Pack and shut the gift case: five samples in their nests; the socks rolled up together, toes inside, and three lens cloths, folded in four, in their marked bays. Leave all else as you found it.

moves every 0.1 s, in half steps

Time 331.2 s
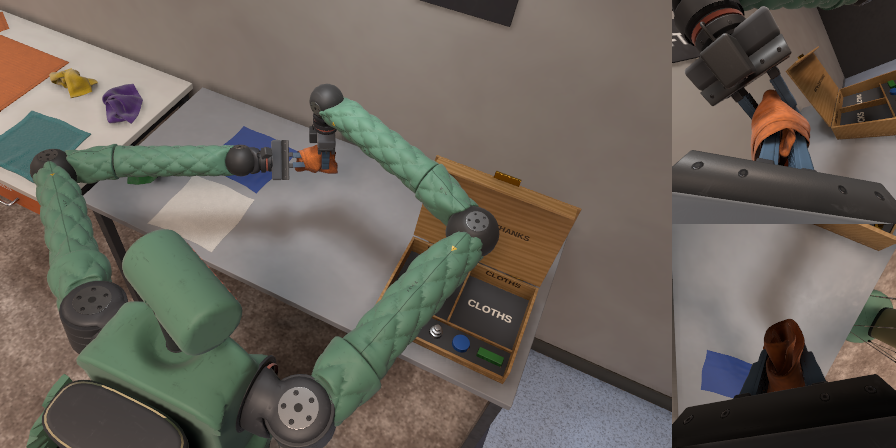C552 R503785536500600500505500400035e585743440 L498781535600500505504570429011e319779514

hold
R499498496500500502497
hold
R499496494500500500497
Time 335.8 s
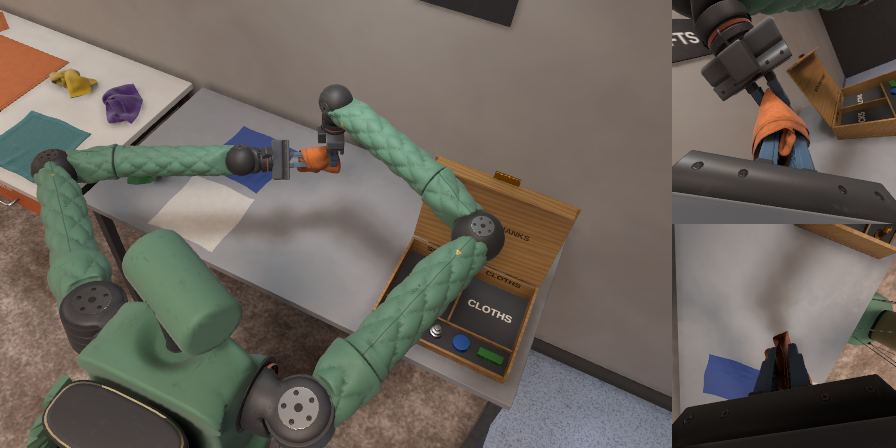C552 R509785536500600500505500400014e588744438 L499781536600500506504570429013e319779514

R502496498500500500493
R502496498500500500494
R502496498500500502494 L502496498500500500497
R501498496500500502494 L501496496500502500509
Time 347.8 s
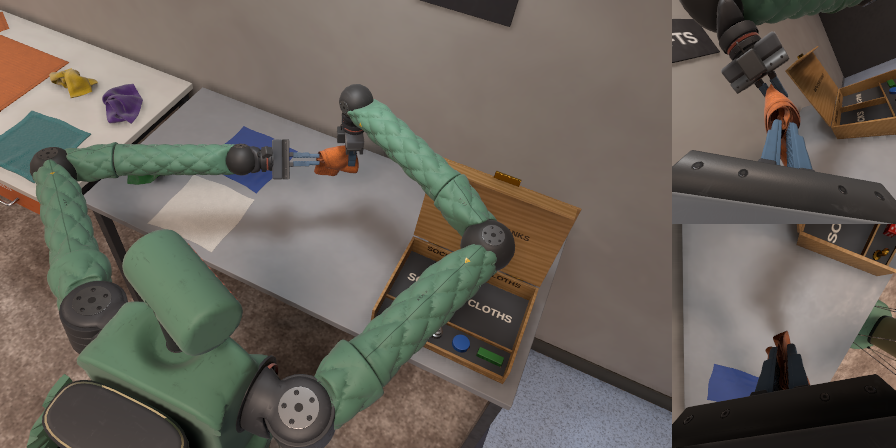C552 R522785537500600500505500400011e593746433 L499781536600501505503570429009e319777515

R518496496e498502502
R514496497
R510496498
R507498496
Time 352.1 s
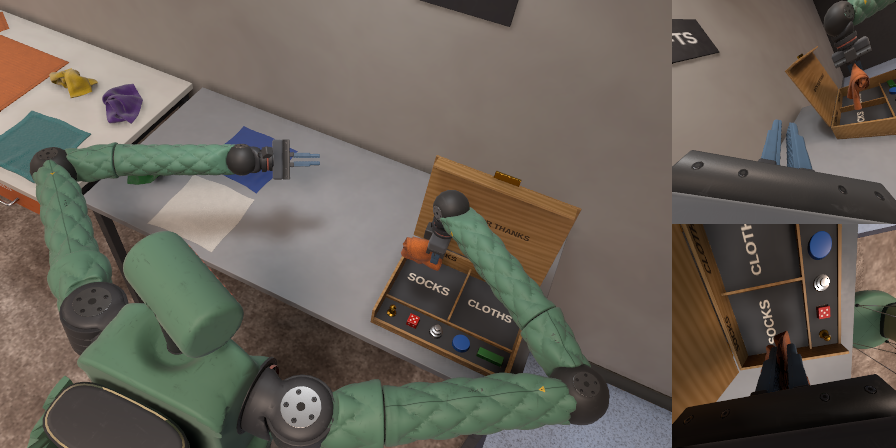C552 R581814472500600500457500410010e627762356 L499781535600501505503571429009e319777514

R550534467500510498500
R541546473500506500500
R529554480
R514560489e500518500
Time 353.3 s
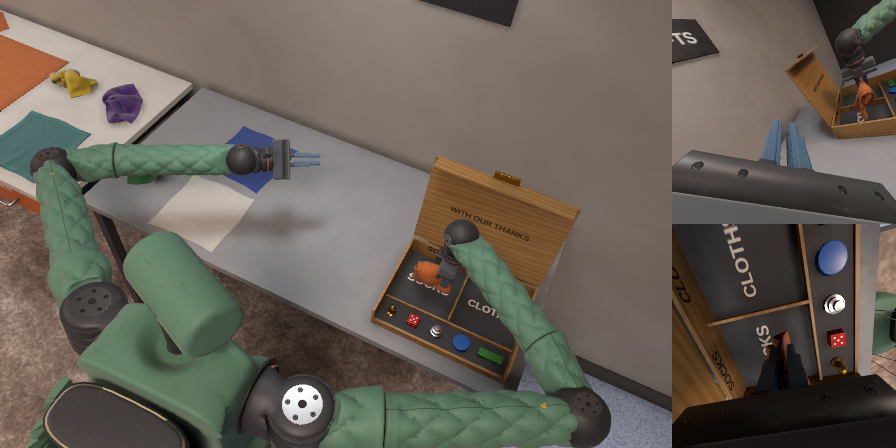C552 R590833467500600500454500411010e628768347 L499781535600501505503571429009e319777515

hold
R496496501
R494496501
hold
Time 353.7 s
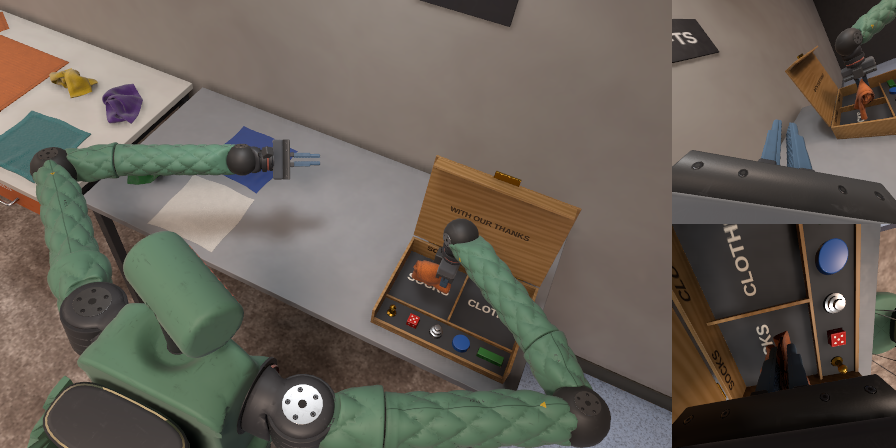C552 R589833468500600500454500411010e628768347 L499781535600501505503571429009e319777515

hold
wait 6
L498498498498498498500
L498498500492498500500
L498498500485498499500
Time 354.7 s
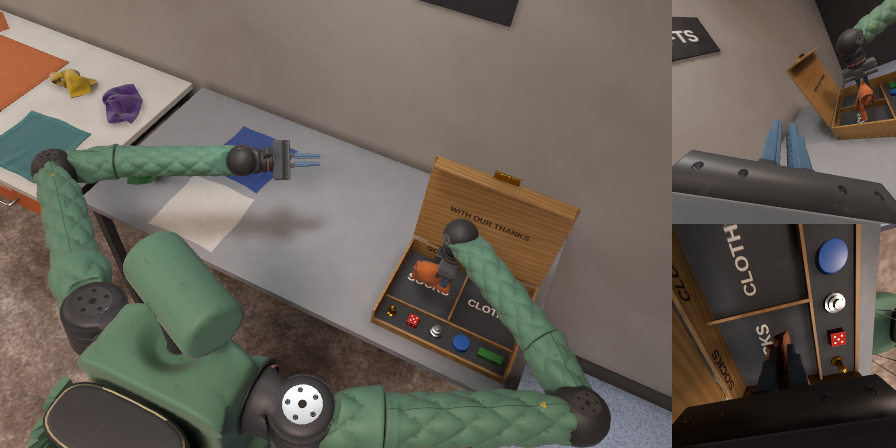C552 R589833468500600500454500411010e628768347 L499782535600501506503569427009e319778514

L498496502477498499500
L498502502467498499500
L498500502459496500500
L500502502451494500500
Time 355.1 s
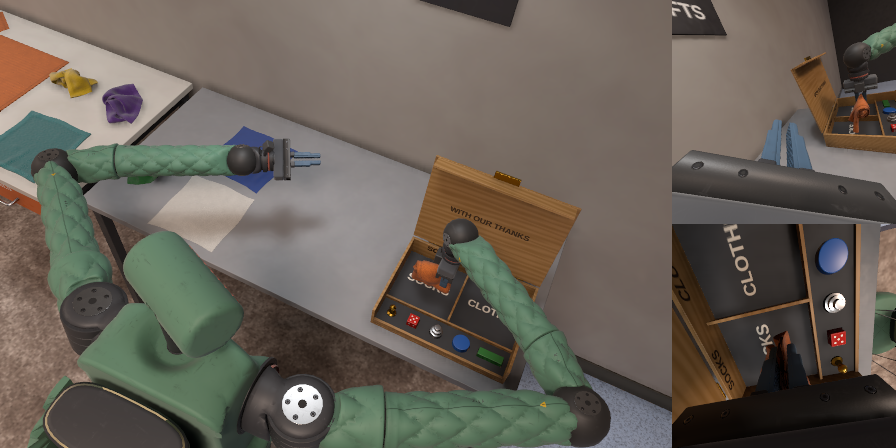C552 R589833468500600500454500411010e628768347 L499782536600502507505551414009e319778515

L501504504443494500500
L501508504434492499500
L501508504428492498500
L500510500424492499500
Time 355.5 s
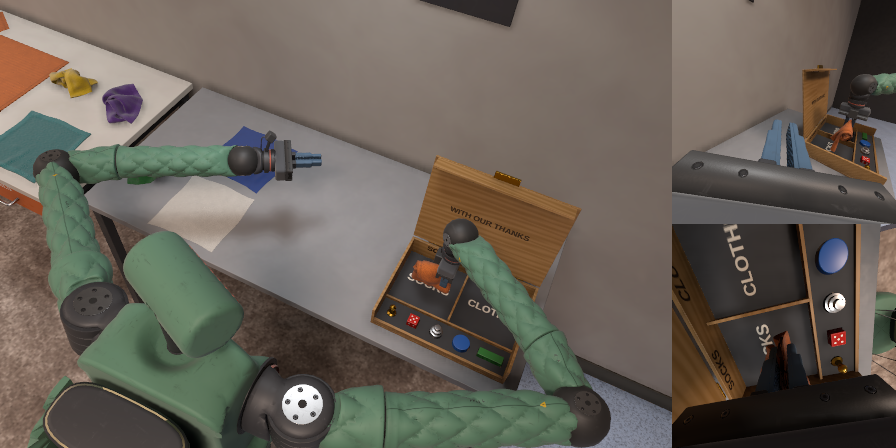C552 R589833468500600500454500411010e628768347 L500784537599506511510508401009e320780515

L500514498418490499500e511502506
L501516496414490499500e516502507
L501518494410488500500e516502507
L500518490406488501500
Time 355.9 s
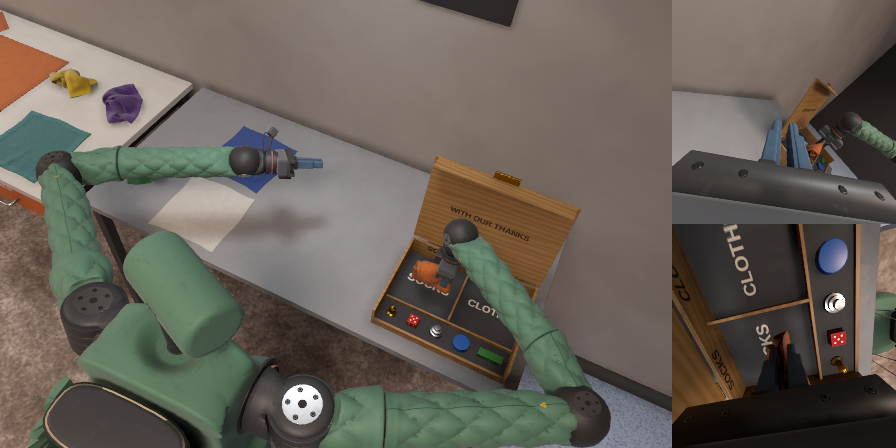C552 R589833468500600500454500411010e628768347 L501787537598513512517449415009e321781515

L499520486402488502500e511502506
L500522482402488502500e516502507
L499522478403486504500e516500507
L499520474403486504500e516498507
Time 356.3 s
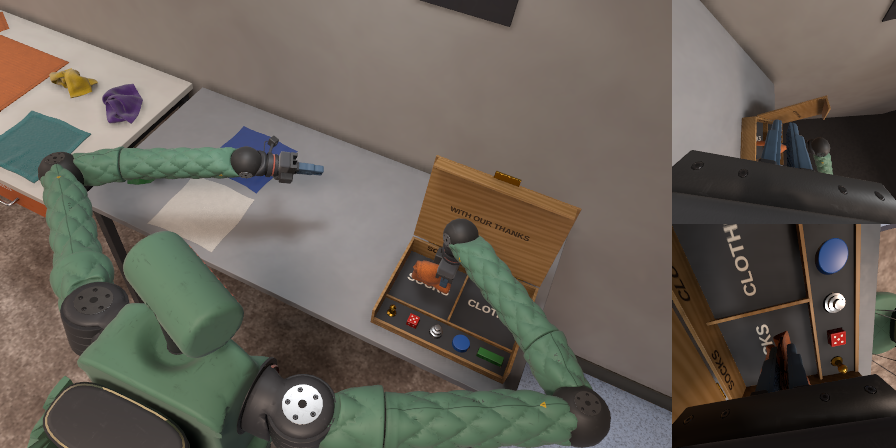C552 R589833468500600500454500411010e628768347 L501792534597523509524408471009e322783516

L500518469405486505500e516502507
L499518467407486507500e511506506
L497516466410486508500e515510505
L497512464414488510500e513508505
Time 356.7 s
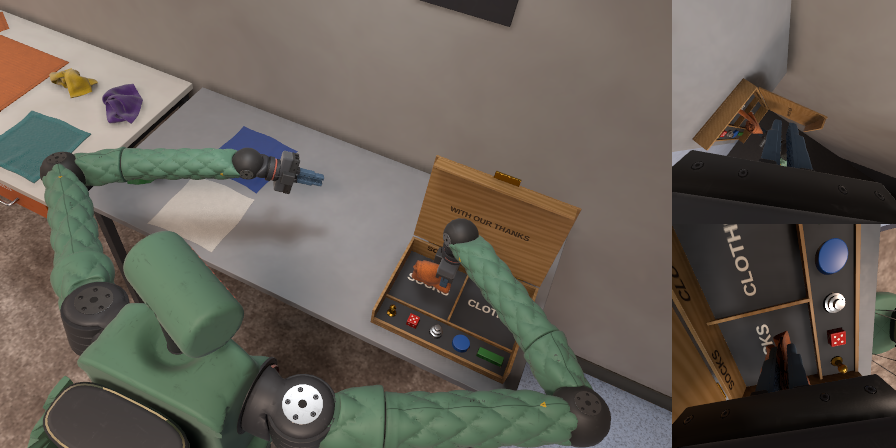C552 R589833468500600500454500411010e628768347 L501796528595531501528412537009e323783516

L496510462417488511500
L497508464423488512500
L495506464429490513500
L495504466437490511500
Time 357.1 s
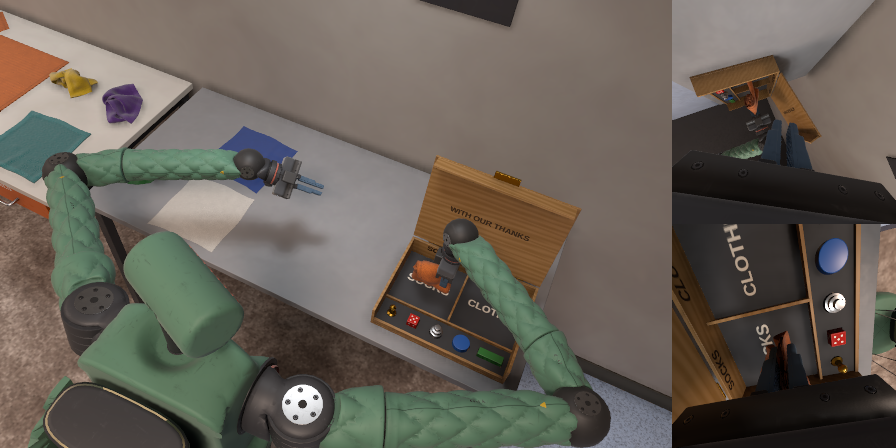C552 R589833468500600500454500411010e628768347 L501799521593536489529448581009e324784516

L495500468441492510500
L494500473449494511500
L495498475457494511500
L496498478465494509500
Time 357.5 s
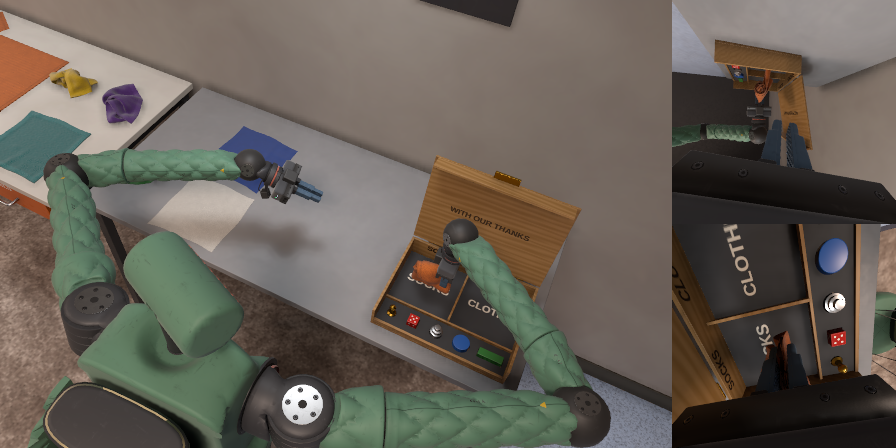C552 R589833468500600500454500411010e628768347 L500800515591538480527485595009e325784517

L496496482473496506500
L496498489482498504500
L495496495490500502500
hold
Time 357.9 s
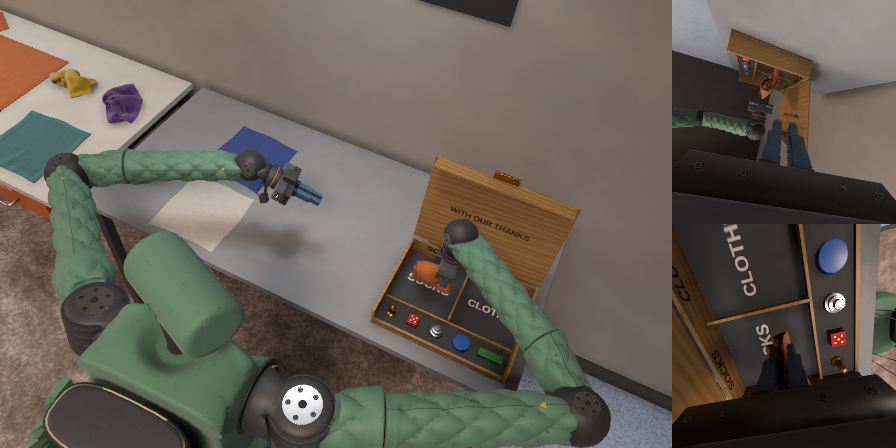C552 R589833468500600500454500411010e628768347 L500799513590538477525499597009e325785517

L498498498
hold
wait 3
L496496499
L492496502
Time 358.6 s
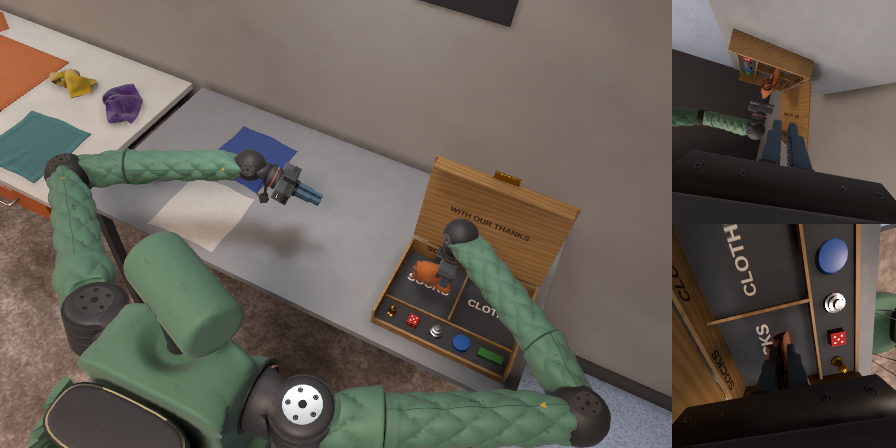C552 R589833468500600500454500411010e628768347 L500799513590537476526500597009e325785517

hold
hold
hold
R498502498
R498506498
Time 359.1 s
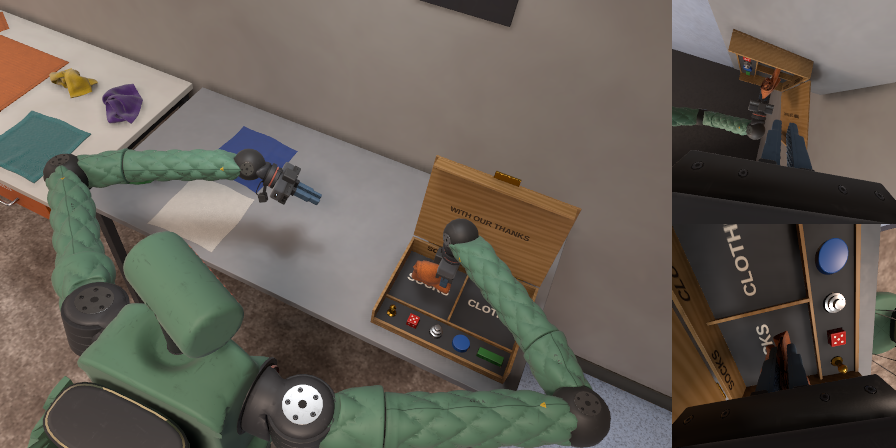C552 R589834468500600500454500411010e628769347 L500799513590537476526500597009e324785516

R498514498
R496520501
R499524504
R502522508 L498498498
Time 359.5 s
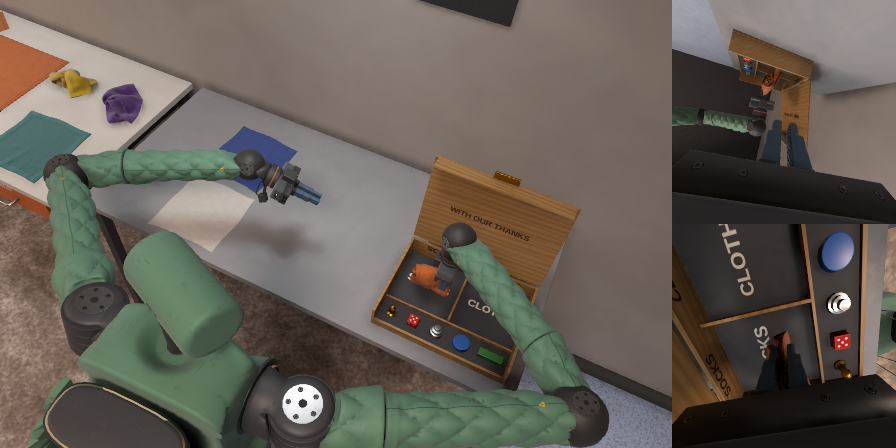C552 R589838468500600500454500411010e628770348 L500799513590537476526500597009e324785516

R504522511504500497500
R507520515505502497500
R510518518507502496500
R511514522507500496500
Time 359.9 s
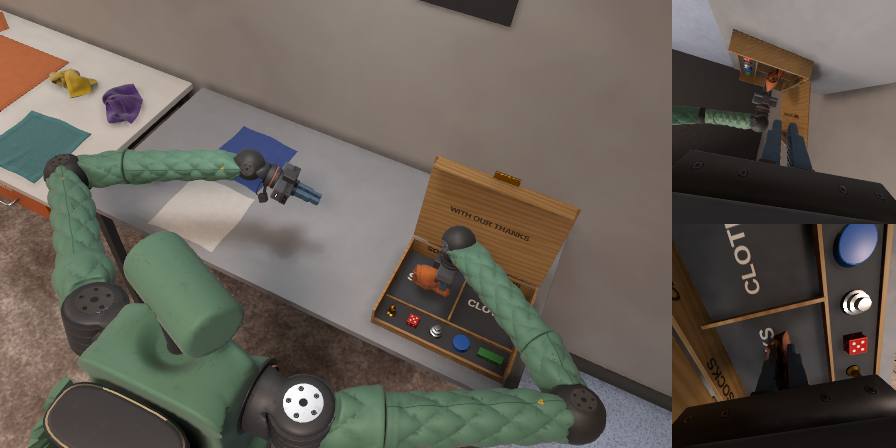C552 R591843471501600502454502411010e628772349 L500799513590537476526500597009e324785516

R509512523507500496500e499500525
R509512523505502497500e499502525
R511514522505502497500
R509516523507500496500
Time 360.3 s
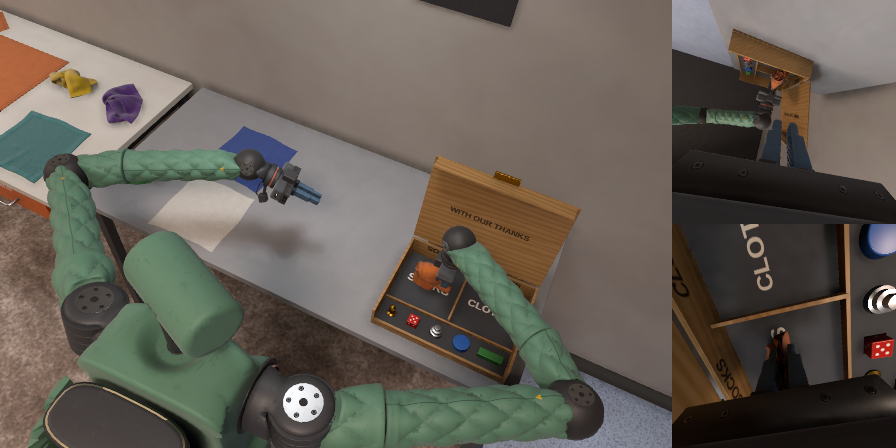C552 R593846475503600506454507412010e628772352 L500799513590537476526500597009e324785516

R508516521511500494500
R508516521513500493500
R510518518515500493500
R508520519515500493500
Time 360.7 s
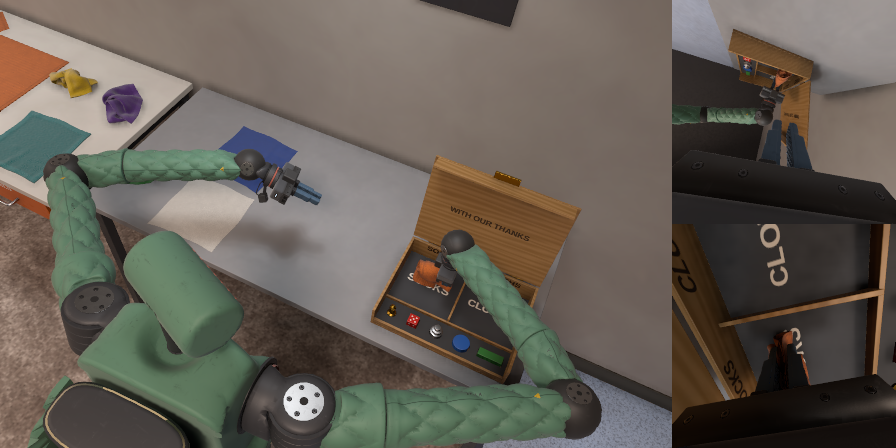C552 R596851481507599515455517412010e628774353 L500799513590537476526500597009e324785516

R508518517513502493500
R505516515513500493500
R504510511511500494500
R502506508
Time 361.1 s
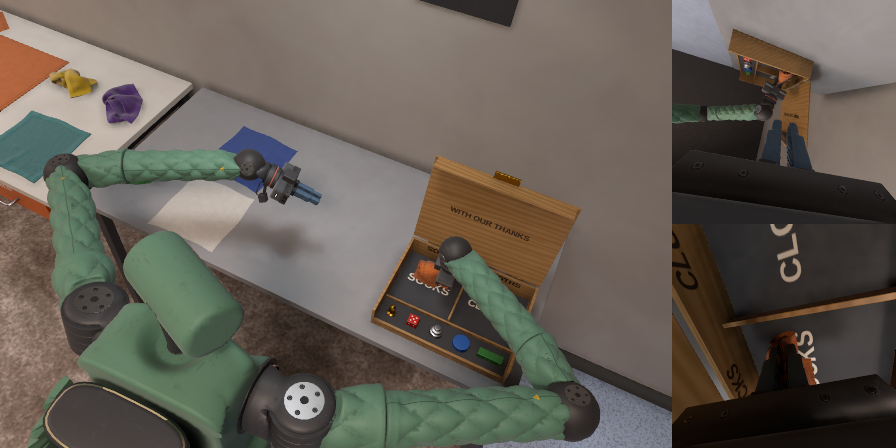C552 R598855484512597523456526414010e627776352 L500799513590537476526500597009e324785516

hold
hold
hold
R500498500502500500500
hold
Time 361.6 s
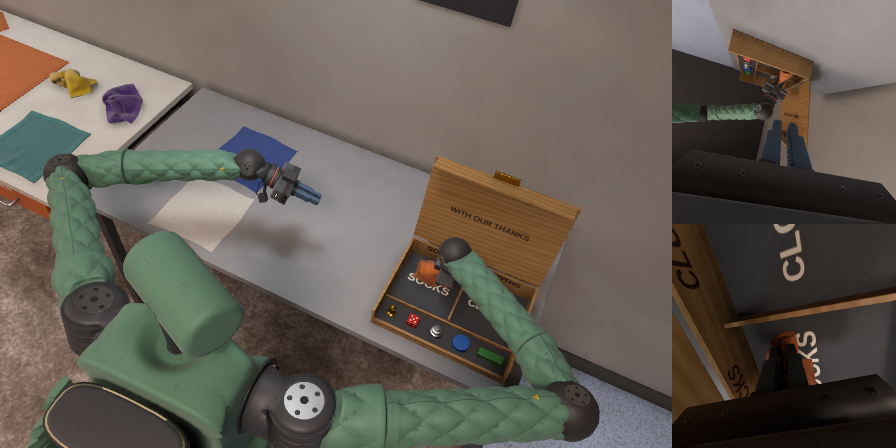C552 R598855485512596524456527414010e627776353 L500799513590537476526500597009e324785516

hold
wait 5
R498498498502502498506
hold
R498498498500500500510
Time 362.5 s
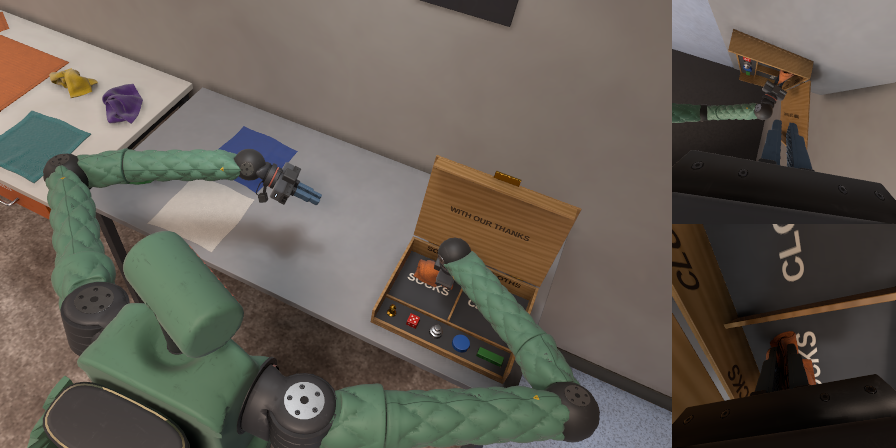C552 R598856484513596525456528415012e627777352 L500799513590537476526500597009e324785516

R498496500500500500503
R498496500
hold
R498496498500500500507
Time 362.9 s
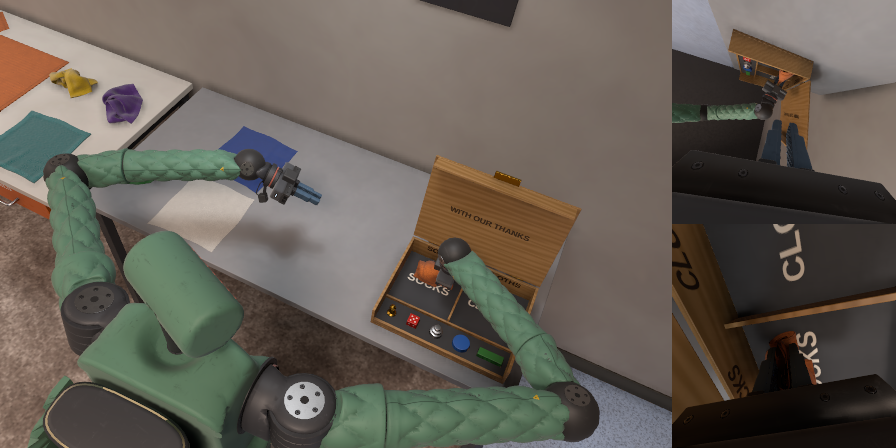C552 R598856485513596524456528415015e627777352 L500799513590537476526500597009e324785516

hold
hold
hold
R498496498500500500507
